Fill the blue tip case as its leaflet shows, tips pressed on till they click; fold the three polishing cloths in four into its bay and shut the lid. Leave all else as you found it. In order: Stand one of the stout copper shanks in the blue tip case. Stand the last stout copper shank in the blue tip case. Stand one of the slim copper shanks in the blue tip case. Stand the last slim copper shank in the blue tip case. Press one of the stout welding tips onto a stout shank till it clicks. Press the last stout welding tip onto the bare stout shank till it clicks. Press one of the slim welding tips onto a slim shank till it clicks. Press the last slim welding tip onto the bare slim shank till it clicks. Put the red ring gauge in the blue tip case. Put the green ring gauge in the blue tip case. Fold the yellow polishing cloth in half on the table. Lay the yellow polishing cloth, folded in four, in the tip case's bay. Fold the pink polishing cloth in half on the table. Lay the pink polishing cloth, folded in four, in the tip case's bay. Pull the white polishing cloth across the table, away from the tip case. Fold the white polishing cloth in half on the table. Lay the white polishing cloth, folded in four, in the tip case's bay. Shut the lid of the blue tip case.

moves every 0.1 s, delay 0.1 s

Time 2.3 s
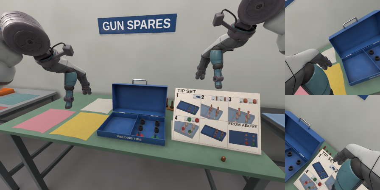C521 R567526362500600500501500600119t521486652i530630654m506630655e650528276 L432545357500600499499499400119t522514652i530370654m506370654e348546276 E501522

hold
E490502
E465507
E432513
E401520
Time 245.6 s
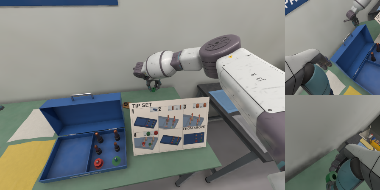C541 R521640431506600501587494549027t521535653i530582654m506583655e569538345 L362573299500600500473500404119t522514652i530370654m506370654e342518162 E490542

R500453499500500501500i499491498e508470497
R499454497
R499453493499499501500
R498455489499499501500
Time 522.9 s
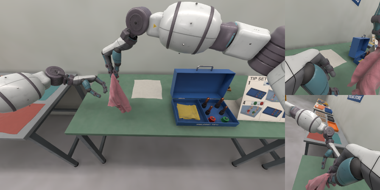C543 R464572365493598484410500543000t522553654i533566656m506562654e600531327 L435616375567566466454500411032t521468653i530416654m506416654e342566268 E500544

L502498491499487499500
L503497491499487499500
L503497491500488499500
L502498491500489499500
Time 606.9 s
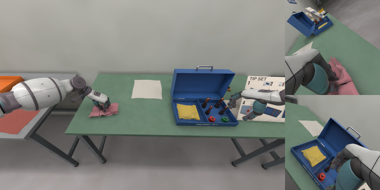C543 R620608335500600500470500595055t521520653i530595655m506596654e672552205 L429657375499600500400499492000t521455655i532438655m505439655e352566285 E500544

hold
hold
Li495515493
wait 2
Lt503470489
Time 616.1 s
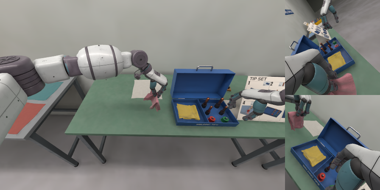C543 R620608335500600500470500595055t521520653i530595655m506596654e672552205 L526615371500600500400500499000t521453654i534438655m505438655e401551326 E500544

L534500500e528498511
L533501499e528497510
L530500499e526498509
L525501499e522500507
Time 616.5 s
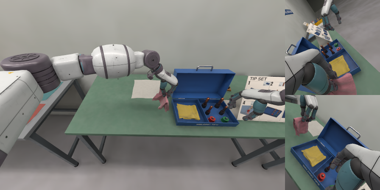C543 R620608335500600500470500595055t521520653i530595655m506596654e672552205 L538615372500600500400500499000t521453654i534438655m505438655e410550330 E500544

L518501500
L511499500
L504500500
L501500500
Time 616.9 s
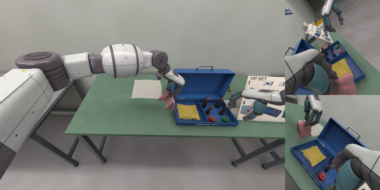C543 R620607335500600500470500595055t521520653i530595655m506596654e672552204 L546615371500600500400500499000t521453654i534438655m505438655e417550332 E500544

hold
hold
hold
hold
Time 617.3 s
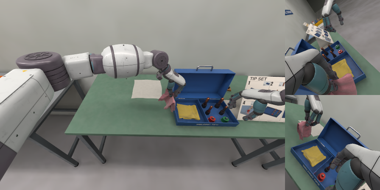C543 R620607335500600500470500595055t521520653i530595655m506596654e672552204 L547615371500600500400500499000t521453654i534438655m505438655e417550332 E500544

hold
L499501500
L499504500
L498507500
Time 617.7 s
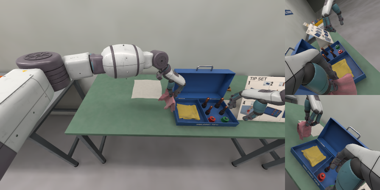C543 R620607335500600500470500595055t521520653i530595655m506596654e672552204 L547616371500600500400500499000t521453654i534438655m505438655e417550332 E500544

L498510501500501500500
L498512501
L499513501
L501512500
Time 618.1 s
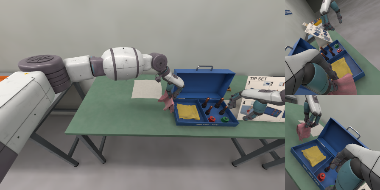C543 R620607335500600500470500595055t521520653i530595655m506596654e672552204 L546620372500600500400500500000t521453654i534438655m505438655e417553332 E500544

L505510500
L509507500
L512505500e513499503
L514504500
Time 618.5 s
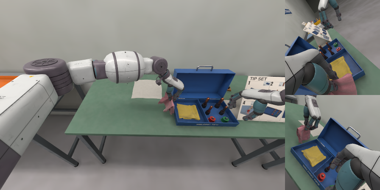C543 R621607335500600500470500595055t521520653i530595655m506596654e672552205 L548624372500600500400500500000t521453654i534438655m505438655e419556332 E500544

L515503500
L516504499
L516503500500500500500
L515503500
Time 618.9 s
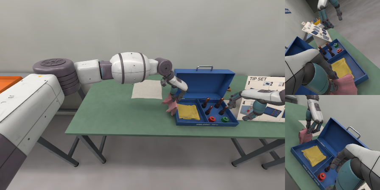C543 R620608335500600500470500595055t521520653i530595655m506596654e672552205 L554626372500600500400500500000t521453654i534438655m505438655e425556333 E500544

L515503500
L515503500e515499503
L516504499
L515504500
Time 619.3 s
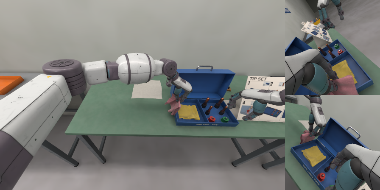C543 R620608335500600500470500595055t521520653i530595655m506596654e672552205 L561627372500600500400500500000t521453654i534438655m505438655e431557334 E500544

L515504500
L515504500
L515504500
L515504499
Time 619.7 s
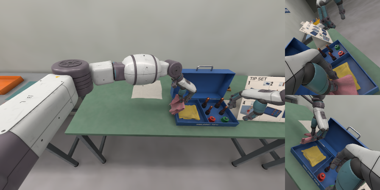C543 R620607335500600500470500595055t521520653i530595655m506596654e672552205 L567629372500600500400500500000t521453654i534438655m505438655e437558335 E500544

L515505499
L515505500e516499501
L515505500e515500500
L513506500e514503500
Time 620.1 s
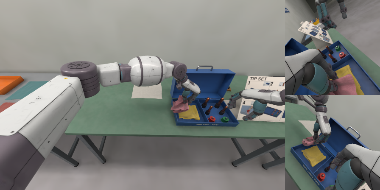C543 R620607335500600500470500595055t521520653i530595655m506596654e672552205 L573631372500600500400500500000t521453654i534438655m505438655e444559335 E500544

L513510499
L512510500
L512509500
L512510500
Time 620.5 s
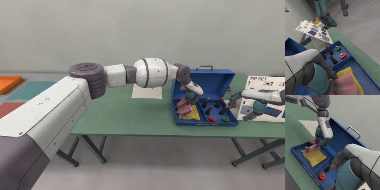C543 R620608335500600500470500595055t521520653i530595655m506596654e672552204 L580635372500600500400500500000t521453654i534438655m505438655e451562334 E500544

L512510500
L512510499
L511510500
L511512499
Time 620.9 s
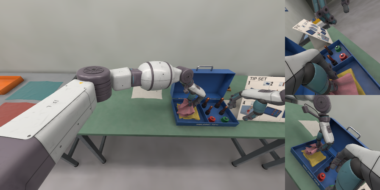C543 R620608335500600500470500595055t521520653i530595655m506596654e672552205 L584638372500600500400500500000t521453654i534438655m505438655e455565334 E500544

L510512500
L509511500e511514496
L508509500e509515495
L505507499e506511497
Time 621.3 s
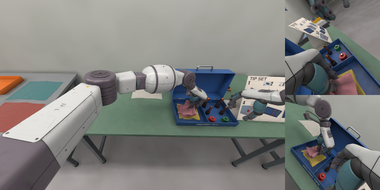C543 R620608335500600500470500595055t521520653i530595655m506596654e672552205 L588643372500600500400500500000t521453654i534438655m505438655e460569332 E500544

L503503501
L501502500
hold
hold
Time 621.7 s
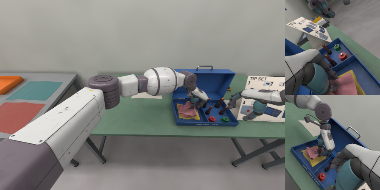C543 R620607335500600500470500595055t521520653i530595655m506596654e672552205 L590645372500600500400500500000t521453654i534438655m505438655e462572331 E500544

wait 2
L501501501t503472489i495516493
L502501501t502483493i496507496m501501497
L503502500t501501498i498492500m500487500
L503501500t501512499i499483501m500480501
